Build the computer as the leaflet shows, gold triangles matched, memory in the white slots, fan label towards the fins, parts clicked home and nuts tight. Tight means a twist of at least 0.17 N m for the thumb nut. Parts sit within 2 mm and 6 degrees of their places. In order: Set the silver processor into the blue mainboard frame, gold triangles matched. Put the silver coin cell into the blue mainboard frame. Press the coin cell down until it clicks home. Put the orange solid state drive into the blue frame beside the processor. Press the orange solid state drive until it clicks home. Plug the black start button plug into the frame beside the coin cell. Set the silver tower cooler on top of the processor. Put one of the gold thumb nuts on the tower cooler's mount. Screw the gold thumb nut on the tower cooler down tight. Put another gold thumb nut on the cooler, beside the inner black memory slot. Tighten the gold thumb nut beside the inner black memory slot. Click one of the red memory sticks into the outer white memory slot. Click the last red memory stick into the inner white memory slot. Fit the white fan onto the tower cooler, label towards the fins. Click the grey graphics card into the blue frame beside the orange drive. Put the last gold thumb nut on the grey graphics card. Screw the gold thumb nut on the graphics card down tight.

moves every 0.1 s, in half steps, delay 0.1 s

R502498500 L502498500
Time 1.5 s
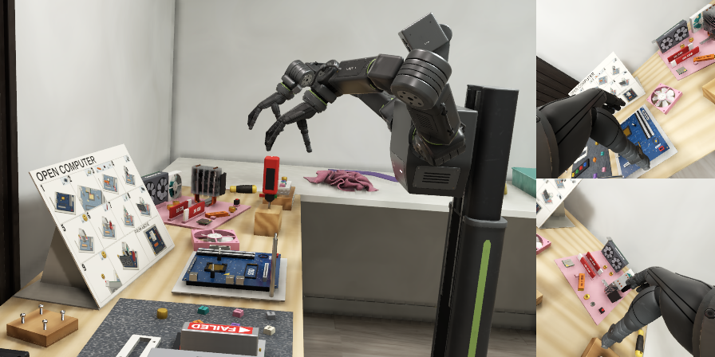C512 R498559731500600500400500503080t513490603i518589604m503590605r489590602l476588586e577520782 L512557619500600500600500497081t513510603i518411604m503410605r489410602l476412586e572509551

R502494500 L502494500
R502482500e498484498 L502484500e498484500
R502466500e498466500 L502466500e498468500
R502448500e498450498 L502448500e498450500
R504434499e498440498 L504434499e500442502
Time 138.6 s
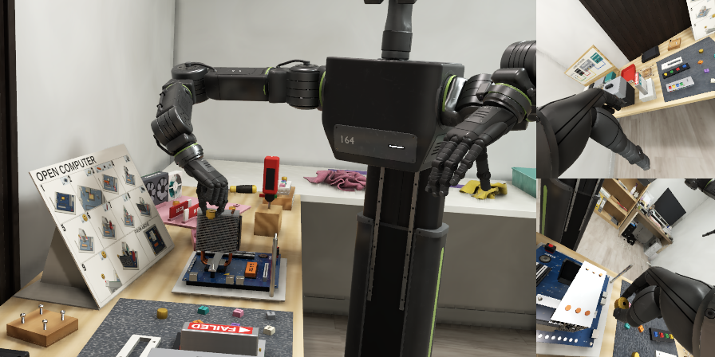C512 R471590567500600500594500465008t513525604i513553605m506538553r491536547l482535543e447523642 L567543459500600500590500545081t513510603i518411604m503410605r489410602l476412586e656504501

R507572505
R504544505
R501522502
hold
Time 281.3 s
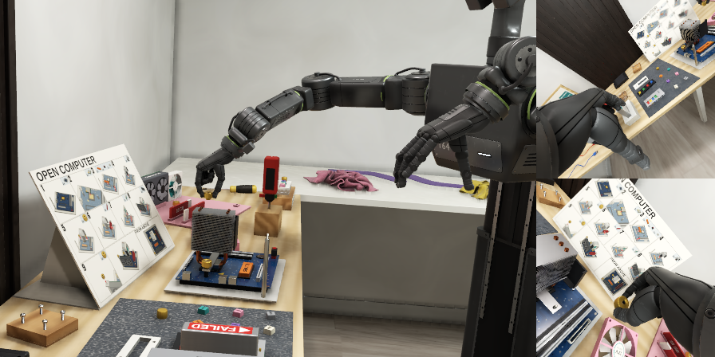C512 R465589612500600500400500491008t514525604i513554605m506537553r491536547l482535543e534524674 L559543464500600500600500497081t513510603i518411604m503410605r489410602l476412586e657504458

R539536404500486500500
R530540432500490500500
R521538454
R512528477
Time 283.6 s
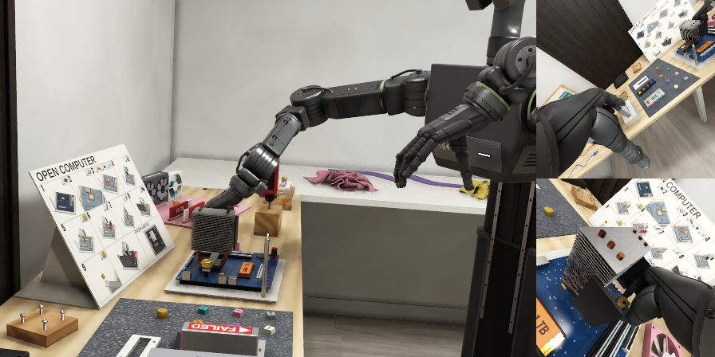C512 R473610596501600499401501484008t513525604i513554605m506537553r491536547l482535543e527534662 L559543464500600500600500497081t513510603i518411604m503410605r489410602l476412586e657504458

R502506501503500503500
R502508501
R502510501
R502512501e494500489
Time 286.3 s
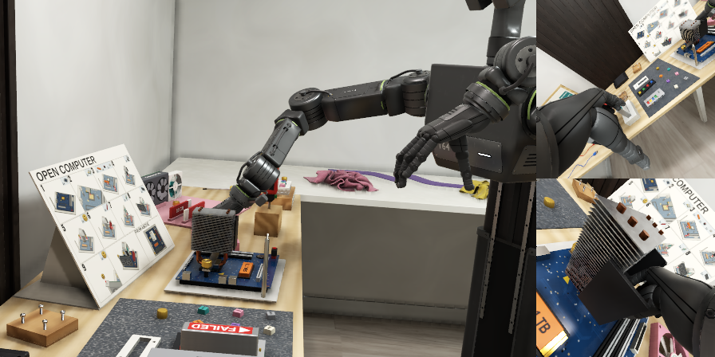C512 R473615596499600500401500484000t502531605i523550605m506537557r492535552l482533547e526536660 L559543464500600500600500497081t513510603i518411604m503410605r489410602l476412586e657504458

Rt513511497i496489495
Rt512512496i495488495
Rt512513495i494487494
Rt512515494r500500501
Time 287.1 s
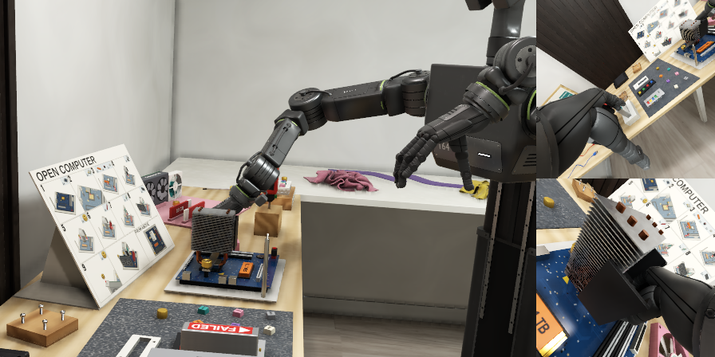C512 R472615596499600500401499484007t512526605i515554605m506537558r492535553l482533547e526536660 L559543464500600500600500497081t513510603i518411604m503410605r489410602l476412586e657505458

Rt502496500i497504500
Rt501495499i498505499
Rt497497499i502503499
Rt491500500i509500500
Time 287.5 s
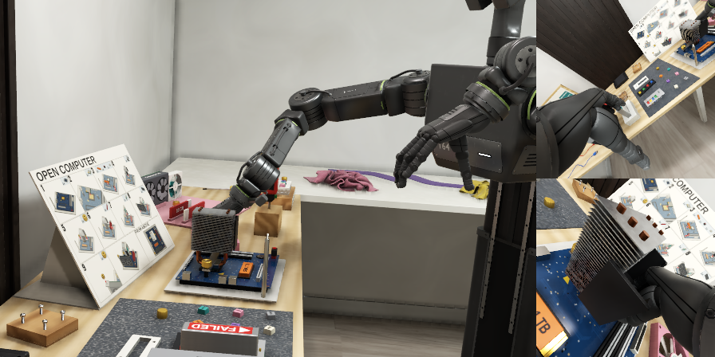C512 R473615596499600500401499484012t514523605i512557605m506537558r492535553l482533548e526536660 L559543464500600500600500497081t513510603i518411604m503410605r489410602l476412586e657505458

Rt487504500i513496500
Rt488506500i512494500
Rt495509500i505492499
Rt504512499i497488498
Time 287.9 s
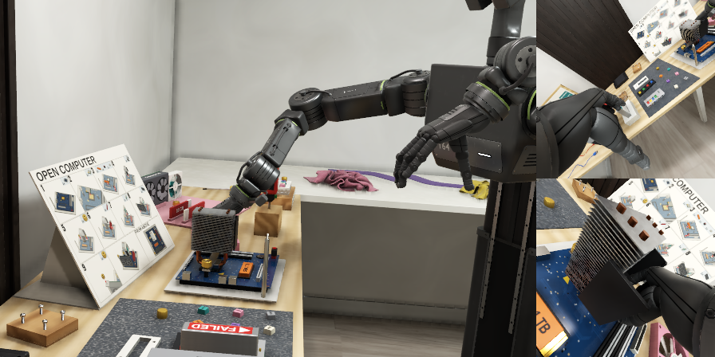C512 R473615596499600500401500484009t502524605i524555605m506537558r492535553l482533548e526536660 L559543464500600500600500497081t513510603i518411604m503410605r489410602l476412586e657504458

Rt511516498i492485496
Rt514511498
hold
Ri495489495
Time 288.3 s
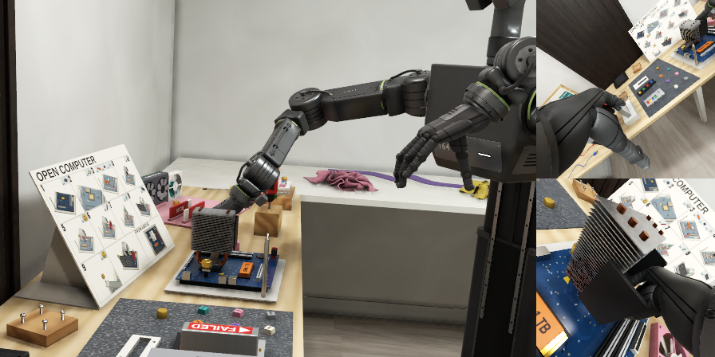C512 R473615596499600500401499484001t502530605i522550605m506537558r492535553l482533548e526536660 L559543464500600500600500497081t513510603i518411604m503410605r489410602l476412586e657504458

Rt512512496
Rt512514495
Rt511515494i496486494
Rt510516494
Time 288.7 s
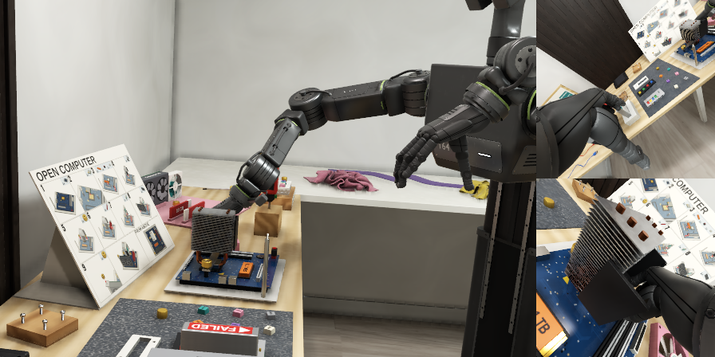C512 R472615596499600500401499484005t507527605i520552605m506537558r492535553l482533548e526536660 L559543464500600500600500497081t513510603i518411604m503410605r489410602l476412586e657504458

Rt510517494i497485494
hold
Rt503500500i497501500
Rt502497499i498503500
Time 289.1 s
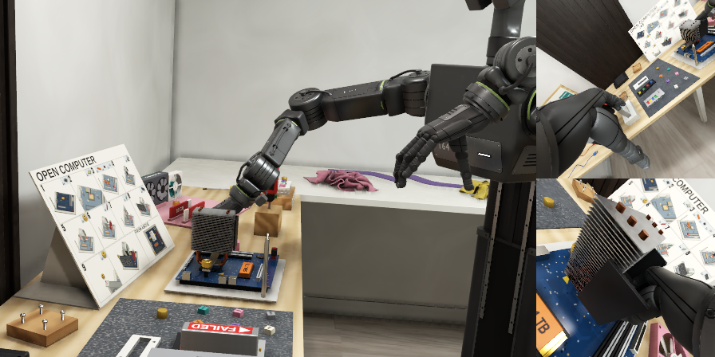C512 R472615596499600500401499484007t513526605i514554605m506537558r492535553l482533548e526536660 L559543464500600500600500497081t513510603i518411604m503410605r489410602l476412586e657504458

Rt501495499i498505500
Rt499496499i501503499
Rt493498500i506501500
Rt487503500i511497500
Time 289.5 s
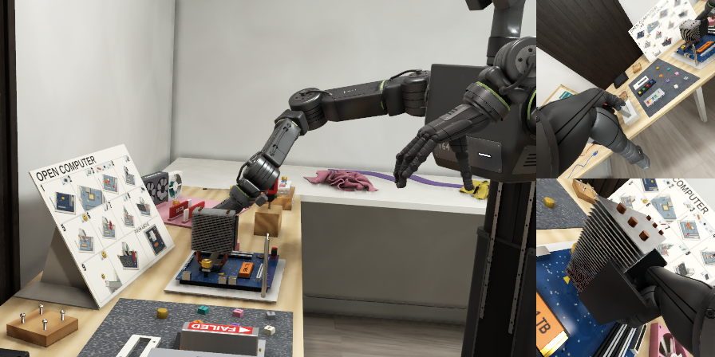C512 R473615596499600500401500484013t514522604i512558605m506537558r492535553l482533548e526536660 L559543464500600500600500497081t513510603i518411604m503410605r489410602l476412586e657505458

Rt486506500i513495500
Rt492508500i508493500
Rt501511500i500490499
Rt509515498i494486496
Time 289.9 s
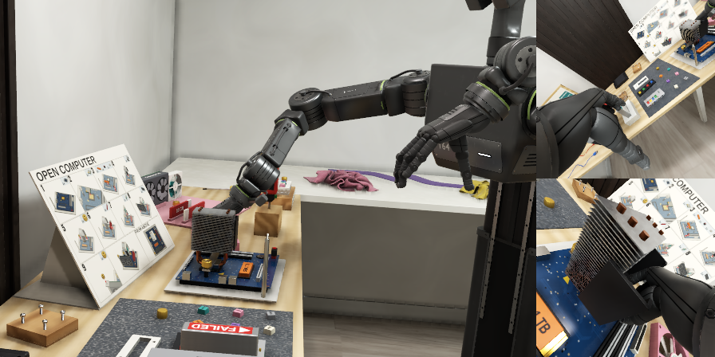C512 R473615596499600500401500484007t500526604i526554605m506537558r492535553l482533548e526536660 L559543464500600500600500497081t513510603i518411604m503410605r489410602l476412586e657504458

Rt512515497i493485494
Rt513510499i494489496
Rt513510498
Rt514510497i494489495
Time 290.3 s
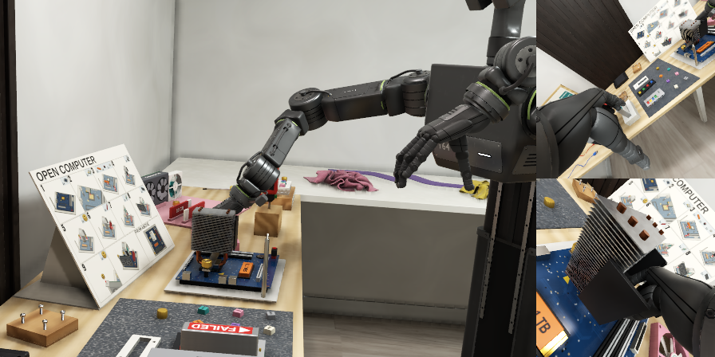C512 R473615596499600500401500484000t502531605i524549605m506537558r492535553l482533548e526536660 L559543464500600500600500497081t513510603i518411604m503410605r489410602l476412586e657504458

Rt513512496
Rt512514495i495487494
Rt511515494i495486494
Rt511516494
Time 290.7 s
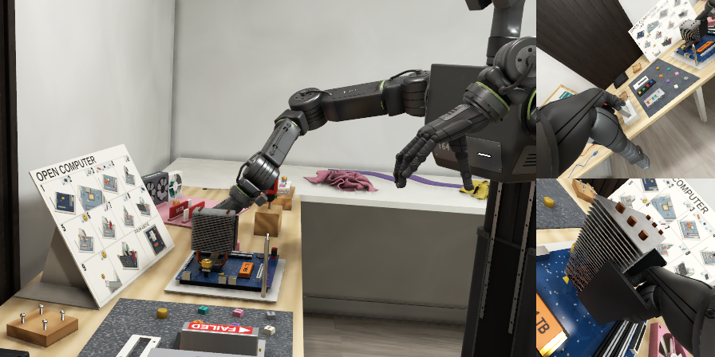C512 R472615596499600500401500484005t507527605i520552605m506537558r492535553l482533548e526536660 L559543464500600500600500497081t513510603i518411604m503410605r489410602l476412586e657504458

hold
hold
Rt502499500i498502500
Rt501496500i498505500
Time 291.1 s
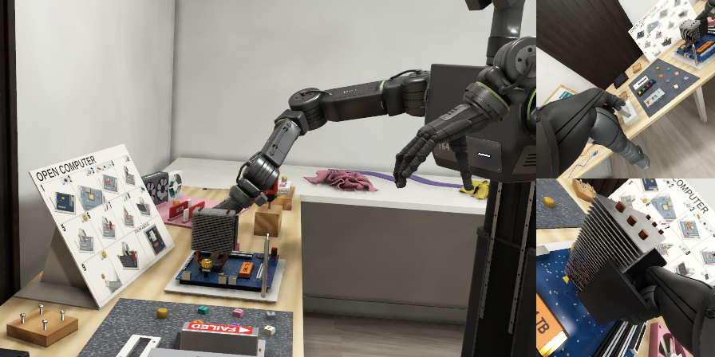C512 R472616596499600500401499484007t513526605i514554605m506537558r492535553l482533548e526536660 L559543464500600500600500497081t513510603i518411604m503410605r489410602l476412586e657505458

Rt500495500
Rt495497500i503503500
Rt489501500i509499500
Rt486505500i513495500
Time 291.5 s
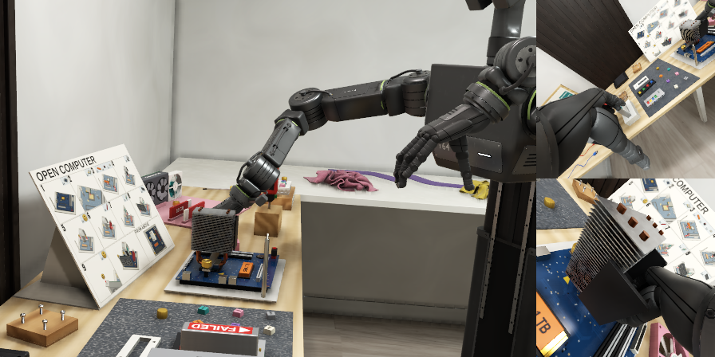C512 R473615596499600500401499484014t513521605i513559605m506537558r492535553l482533548e526536660 L559543464500600500600500497081t513510603i518411604m503410605r489410602l476412586e657505458

Rt489507499i510493499
Rt498509499i504492499
Rt507513498i496488497
Rt512515497i493485495
